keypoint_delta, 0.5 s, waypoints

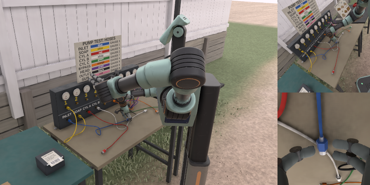R -56 962 1600, 23 95 22, -54 -7 84, 28, tips 0 -23 130, 12 22 130, -12 23 130. L -110 428 985, -2 34 94, 91 40 -12, 126, tips 0 102 126, 12 -103 129, -12 -103 129. Base. Camera 981, 1 42 91, 100 -3 0

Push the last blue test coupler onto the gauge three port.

R500515499496499505501499498t500500500i500500500m500500500 L500500500500500499500500499t500500500i500500500m500500500 B500500500
